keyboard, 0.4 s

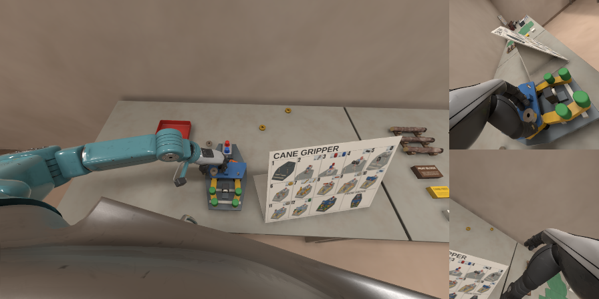R 450 128 204, 0 100 0, 26 0 97, 96, tips 15 -12 123, 21 106 124, 4 106 125. L -39 546 258, -1 100 1, -94 -1 -33, 36, tips 15 -21 125, 24 -72 125, 6 -72 126. Base. Head 15 57. Camera 1426, 0 84 54, 100 0 0

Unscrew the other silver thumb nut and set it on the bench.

L> d1 f6 w1 e26 x1
